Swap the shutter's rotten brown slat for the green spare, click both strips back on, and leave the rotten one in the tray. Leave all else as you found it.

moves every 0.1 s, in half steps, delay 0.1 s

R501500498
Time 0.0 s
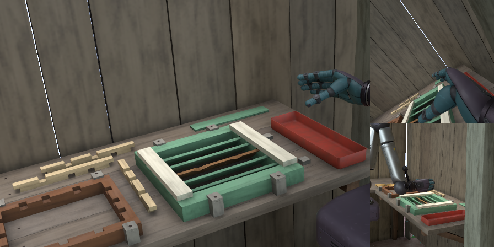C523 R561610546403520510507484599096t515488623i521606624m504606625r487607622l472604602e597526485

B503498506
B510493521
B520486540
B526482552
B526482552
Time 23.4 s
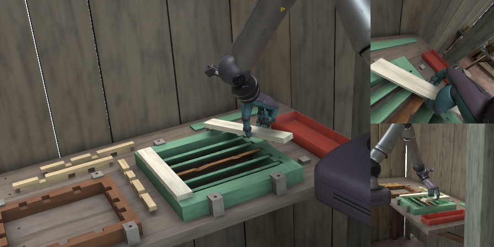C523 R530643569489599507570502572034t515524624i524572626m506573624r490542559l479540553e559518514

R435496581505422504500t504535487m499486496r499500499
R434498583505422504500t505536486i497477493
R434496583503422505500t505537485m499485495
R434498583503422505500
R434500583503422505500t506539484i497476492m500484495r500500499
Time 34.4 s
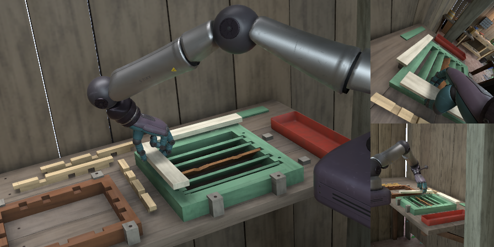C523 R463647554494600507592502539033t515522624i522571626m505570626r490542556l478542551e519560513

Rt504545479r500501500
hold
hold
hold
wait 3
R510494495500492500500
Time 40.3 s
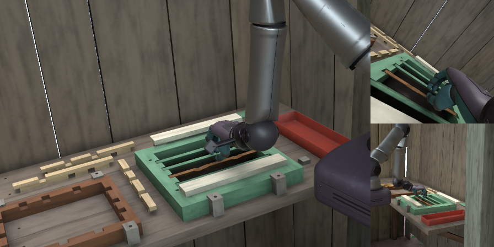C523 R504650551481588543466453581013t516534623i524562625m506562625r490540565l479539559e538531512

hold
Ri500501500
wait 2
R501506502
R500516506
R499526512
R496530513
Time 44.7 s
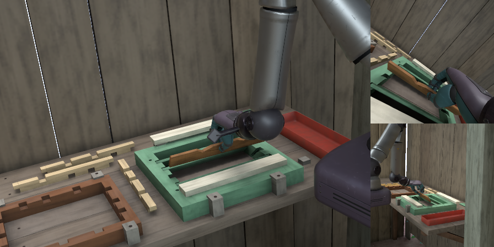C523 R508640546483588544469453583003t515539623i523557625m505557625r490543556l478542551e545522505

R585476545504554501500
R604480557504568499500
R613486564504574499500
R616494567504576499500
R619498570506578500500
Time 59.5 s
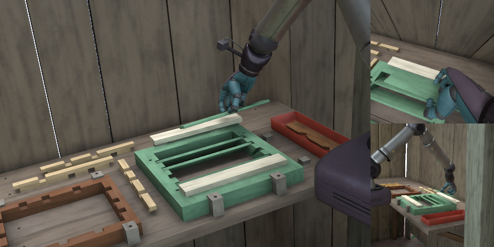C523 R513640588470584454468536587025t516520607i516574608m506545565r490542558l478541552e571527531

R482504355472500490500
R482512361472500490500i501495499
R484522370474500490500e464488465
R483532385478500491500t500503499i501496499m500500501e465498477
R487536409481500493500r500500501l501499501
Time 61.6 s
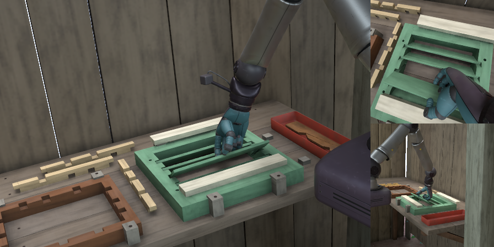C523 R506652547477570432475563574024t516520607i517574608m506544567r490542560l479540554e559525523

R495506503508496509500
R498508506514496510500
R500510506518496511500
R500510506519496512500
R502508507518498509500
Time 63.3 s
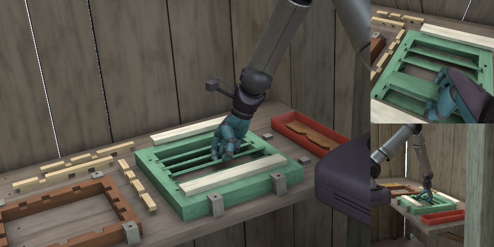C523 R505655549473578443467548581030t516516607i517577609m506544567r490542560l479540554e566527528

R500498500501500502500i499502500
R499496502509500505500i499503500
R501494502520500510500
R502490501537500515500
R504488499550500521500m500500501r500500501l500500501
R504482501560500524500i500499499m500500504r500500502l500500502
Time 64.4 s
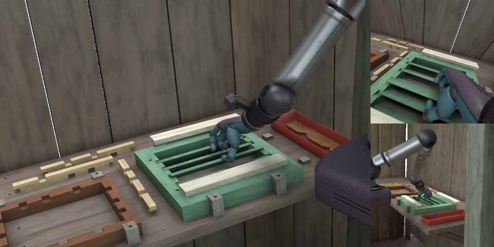C523 R503653553454588488461492592030t516516607i516578608m506544573r490542564l478540558e598546547

R490518526
R491520524505502504500r500499501l501499501
R492516521r500499501
R494510515t499496505i499504506
R498494508502500501500t499496504
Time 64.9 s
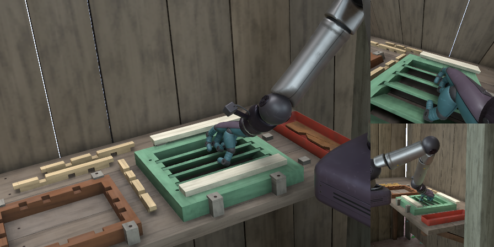C523 R501656558451587493462487592032t515515608i516579609m506544574r490541565l479539559e598552551

R501478496t500496505i500505507
R506452487t501494510i500509513
R507434481t501492513
R509432484t502494510
R506442485t502497504
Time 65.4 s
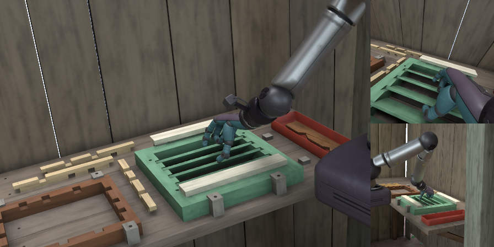C523 R502647557451587493462486592048t516504623i515591625m506544574r490541566l479539559e598543546

R505464491t500499501
Rt499499500
Rt498499500
hold
R501498498
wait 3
Rt500498500i501502500m500500504
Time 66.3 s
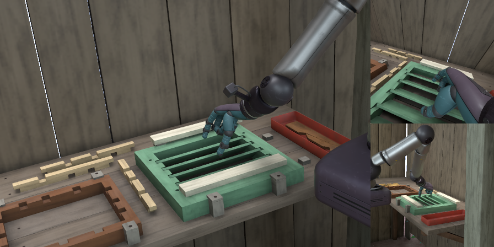C523 R502643556451587493462486592049t515503624i515591626m506544574r490541566l479539559e599538543

Rt500493500i504507500m499503522
Rt500488499i506512499m499525542
Rt500487499i506512499m500549544
Ri505508499m501557527
Rm501536508
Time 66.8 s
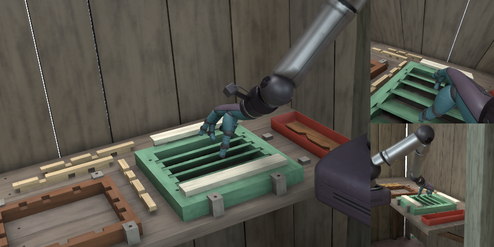C523 R502643556451587493462486592093t515488623i522605624m506587625r490541566l479539559e599538543

Rm501519500
hold
hold
hold
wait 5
R506496485499500496500t500504501i500498501m500497500
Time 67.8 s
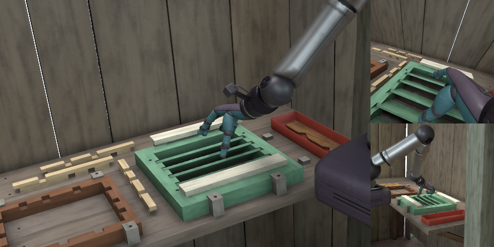C523 R502643556451587493462486592096t515488623i523606624m506606625r490541566l479539559e599538543

R514494467500500487500t500517501i500488501m500488500e478464477
R524490432498500477500m500488500
R532488405497500466500t500513500i500488500m500488500
R537486388497500460500t500506500i500489500m500488500
R539488388496500457500t500505500i500499500m500498500
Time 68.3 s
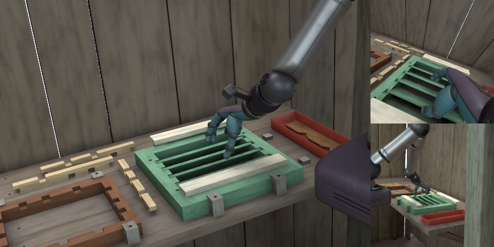C523 R506642545463593492461492592071t515506624i523591625m506592625r490541566l479539559e593529536

R533498409497500466500t500511500i500498500m500497500r500500499l500500499e431434413
R523506436497500476500t500503500i500496500m500495500r500500501l500500501e454468451
R514512467498500487500i500496500m500495500l500500501e475494486
R506510485i500496500m500496500e485502500
Re493506504
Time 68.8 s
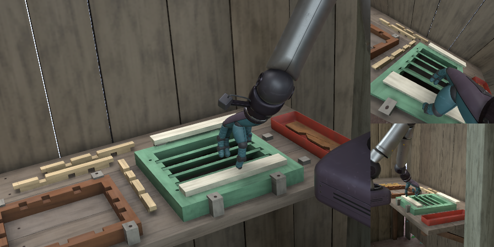C523 R512642530482598491460501592058t515511624i523585626m506584625r490540566l478539560e579516521

R502504499
hold
hold
hold
R502506499t500501500
R502516499t500508500i500497500m500496500r500500499l500500499
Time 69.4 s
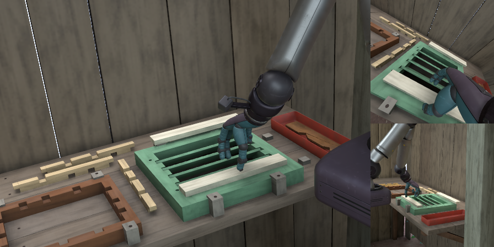C523 R512643530483598491460502592058t515511624i523583626m506583625r490541566l478539560e578517522

R502532499t500503500m500497500
R502540501t500510499i500495499m500495499
R500538500t500499500i500499500m500499500l501500500
R500528500r500500501
hold
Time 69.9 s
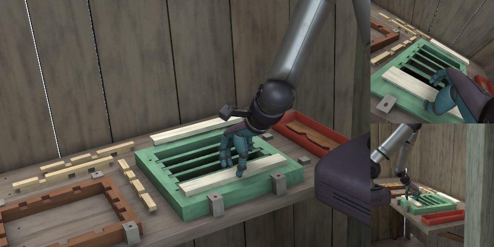C523 R512650530483598490460502592047t515517624i523579625m506579625r490540566l479539559e575524529

R502508499m500501500
Rt500499500
hold
hold
Rt500505500i500495500m500495500
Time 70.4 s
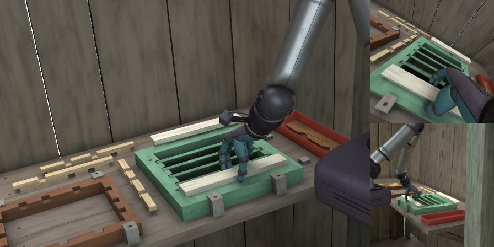C523 R512652530483598491460502592051t515514624i523580626m506580625r490540566l479539559e575525531

hold
Rt500505500i500495500m500495500
Rt500504500i500494500m500495500
Rt500503500i500494500m500495500
Rt500503500i500494500m500495500
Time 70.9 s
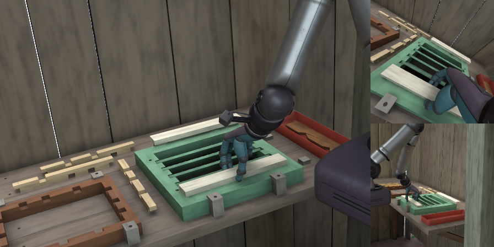C523 R512652530483598491460502592038t515520624i523572626m506573625r490540566l479539559e575525531

Rt500506499i500497499m500498499r500500499
Rt501519496i499493498m500494498r500500497l500500498
Rt503530491i499487496m499489495
Rt503531490i499485496m499487495r500500497l501500497
R502496499t503531490i498483496m499485495r500500497
R502490499r500500497l501501497
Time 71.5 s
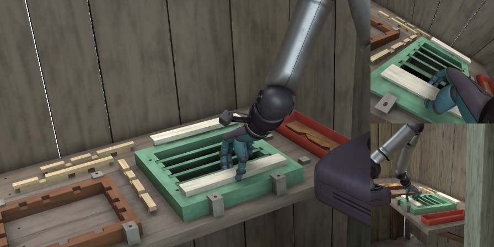C523 R512652530483598491460502592034t515522624i524571625m506572625r490540563l479539557e575526531

R502482499r500500497
R502470501m500485495r500500497l500500498
R502460501l500500498
R502460501r500501497l500500498
R502468499e514474467
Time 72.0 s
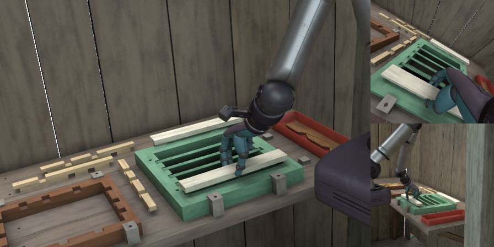C523 R512647530483598491460502592034t515522624i523571626m506571625r490540559l479540553e577520524

R502480499e509486482
Rr500501499l500501499e505494491
R502494501
hold
Rr499501499l500501499
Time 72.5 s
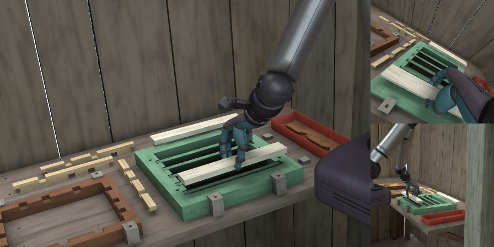C523 R512644530483598491460502592034t515522624i523571626m506571625r490542557l478541551e578517522

hold
hold
R494496500500508500500
R484494504502518501500
R466492509502536501500
R452490513502552501500e440516499
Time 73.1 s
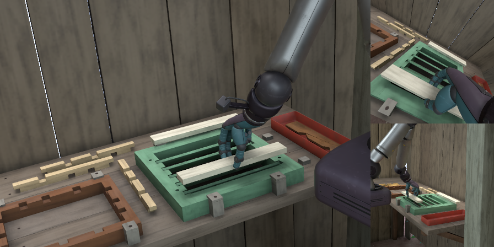C523 R511643530482598492466501594034t515522624i523571626m506571625r490542556l478542551e575518521

R440492514500564500500
R433492514500570500500
R431496515500574500500
R431496515500574500500
R431498515500576500500
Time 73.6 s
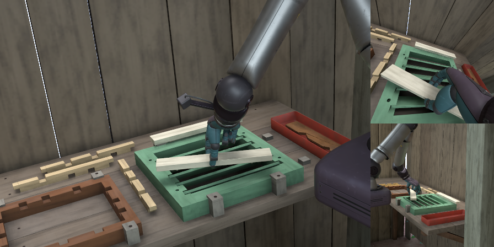C523 R497642534480598501512501599034t515522624i523571626m506571625r490542556l478542551e559525522

R431498515500574500500
R431500515500574500500
R430500517500572500500
R430500517500572500500
R430500519500572500500
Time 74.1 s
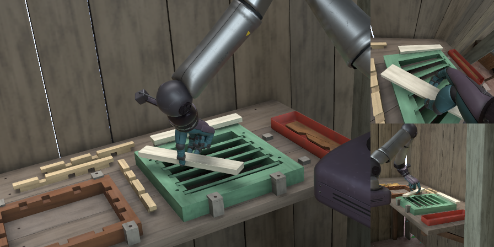C523 R484642538483598510556501583034t515522624i523571626m506571625r490542556l478542551e544535523

R432502518500570500500
R439508518500566500500
R452512513502550501500
R468516509502534501500
R484514504502518501500
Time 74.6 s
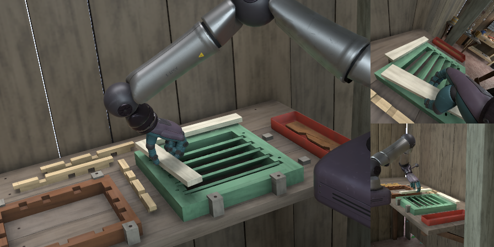C523 R470644542491598517590501544034t515522624i523571626m506571625r490542556l478542551e527553520

R495510503
R502506501
R502502501
hold
hold
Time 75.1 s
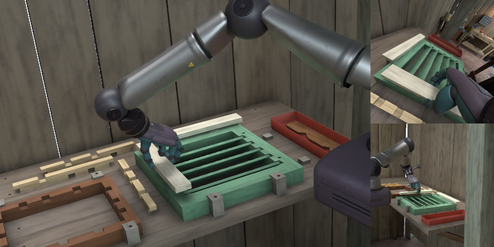C523 R468646542492598518592500539034t515522624i523571626m506571625r490542556l478542551e526556520

hold
R502502501499500502500
R504508501
R504512501
R504512501499500502500
R504508501
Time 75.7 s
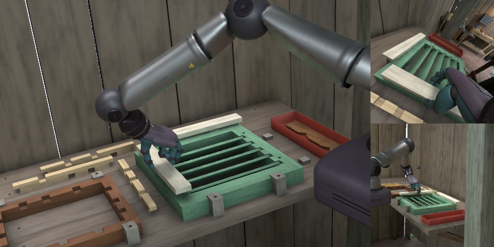C523 R468648542491598518592501539034t515522624i523571626m506571625r490542556l478542551e526556520

R506504500
R502502499
R499502498
R500502500
R506504502
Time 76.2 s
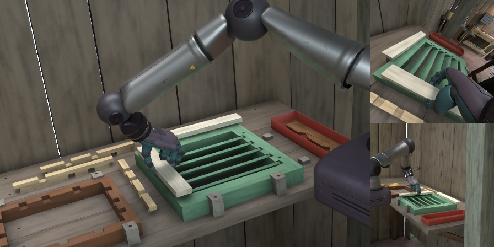C523 R468649542491598518592501539034t515522624i523571626m506571625r490542556l478542551e526557521

R504504499
R499504498
R499504498
R500504500
R502502499
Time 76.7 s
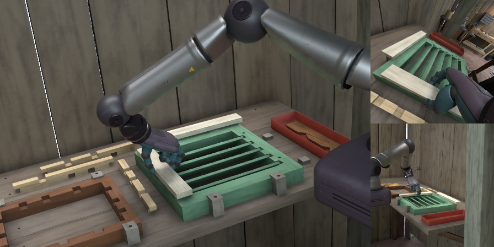C523 R468651542491598518592501539034t515522624i523571626m506572625r490542556l478542551e525558521

hold
R502498499
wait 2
R502502501t505542482i498477492m499479492
R502508501t506545480i498475492m499477491r500501500
R502516501t506545479i498475491
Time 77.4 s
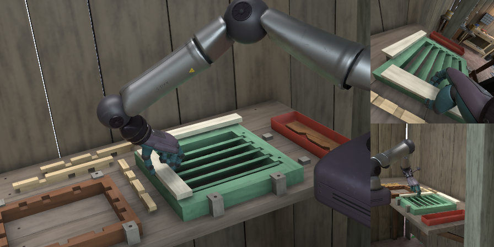C523 R468651542491598518592501539034t515523624i523571626m506571625r490542556l478542551e525558521

R502524501
R501528502
R501532502
Rm499477491
hold
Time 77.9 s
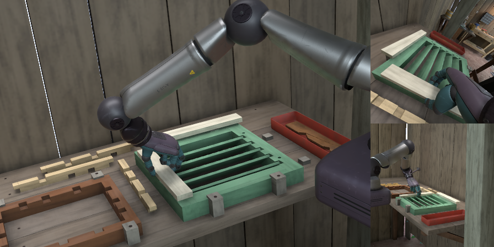C523 R468652542491598518592501539033t515523624i524571625m506571625r490543556l478542551e525559521

hold
R499524502
R499518502
R500510500
R500500500
R500496500
R500492500
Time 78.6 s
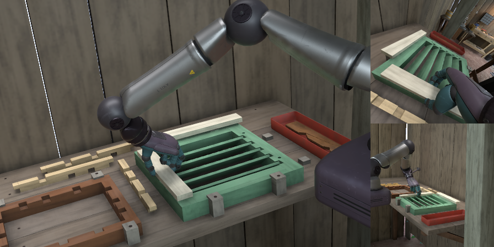C523 R468652543491598518592501539033t515523624i524571625m506571625r490543556l478542551e525559521

R502492501
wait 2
Rt504536487i497481495m500482494
Rt501513497i499494499m500494498
Rt500499500i500501500m500501500
Rt500497500i501503500m499503500
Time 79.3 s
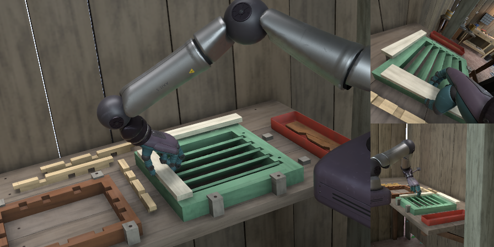C523 R468652543491598517592501539035t515522624i524572625m506572625r490543556l478542551e525558521

Rt500495500i501504500m500504500
Rt500492500i500507500m500507500r500498503l500499504
R502500499t500495500r500499503l500499503
Rt500498500i499501500m500501500r500498506l501498506
R502498499t500496500i500503500m500503500l500499503
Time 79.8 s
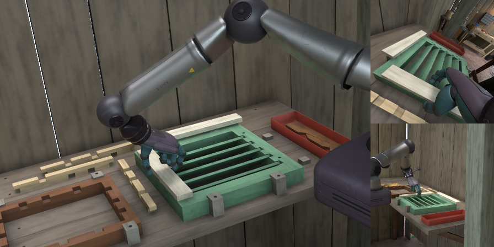C523 R468651543491598518592502539051t515514624i524580625m506580625r490542559l478541554e525558521

R502488499t500497500i500503500l500500503
R504476499r500500502l500500502
R505458504500496500500r500500502
R509444513500490500500t500499500m500501500r500500502
R518446532500474500500r500500502l501500501
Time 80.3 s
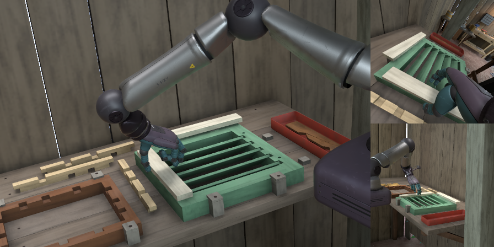C523 R468646543490598517591502541056t515511624i524582625m506582625r490541564l478540558e527555521

R528456554500458500500
R537474573500442500500l501500501
R543486588500432500500
R545494594500426500500
R547496597500422500500
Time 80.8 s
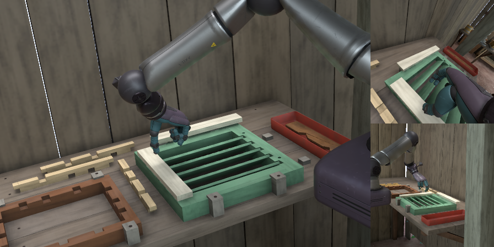C523 R475640558485598512568502573057t514511624i524582625m506583625r490541566l479539559e541543527

R547496597500422500500
R547494597500422500500
R545494594500424500500
R545494594500424500500
R545496594502424501500
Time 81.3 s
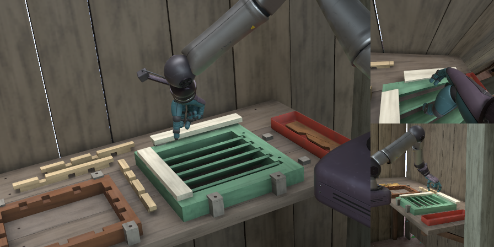C523 R483640577481598502519502598057t514511624i524582625m506583625r490541566l479539559e561537535

R545496596502424501500
R544498594500428500500
R539498588500432500500
R532504570499446502500
R523508550501462502500
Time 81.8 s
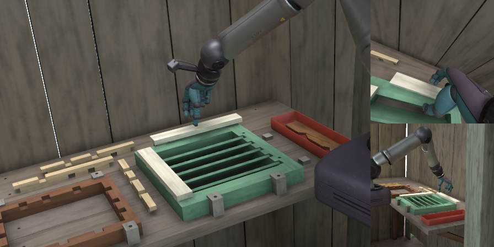C523 R491640596483598492469502595057t514511624i524582625m506583625r490541566l479539559e579541544

R513512527501480502500
R507510510
R502508501
R502504499
hold
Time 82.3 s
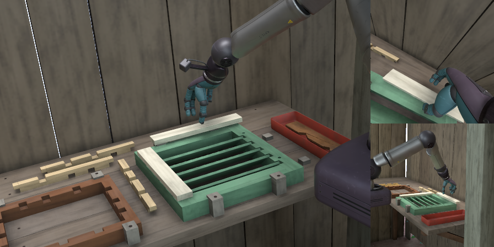C523 R493642599483598491461501592057t514511624i524582625m506583625r490541566l479539559e583544546

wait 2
R501508498t501504500i500498500m500498500
R502516501t501510500i499495500m500495500r500500498l500500499
R502532501500502500500t501506500i500497500m500497500r500499500l500499500
R502538501500504500500t501516498i499492499m500492498r500500498l500500498
R501536498t500496500i500501500m500501500r500500501l500500501
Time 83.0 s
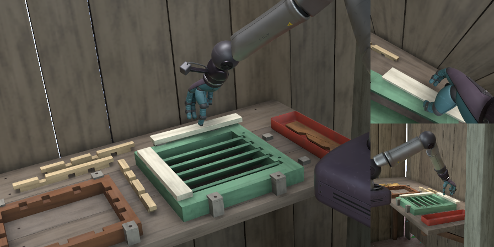C523 R493645600483598491462502592046t516518624i524579625m506579625r490540565l479539559e581546547

R501528498
Rt499490501r500500502
R500506500
hold
R502500499
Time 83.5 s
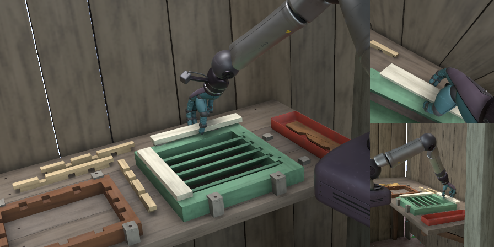C523 R493650600483598491463502593051t515514624i523580625m506580625r490540566l478539560e580548548

hold
Rt500506500i500495500m500495500
hold
Ri500495500m500495500
Rt500504500i500495500m500495500
Rt500504500i500495500m500495500
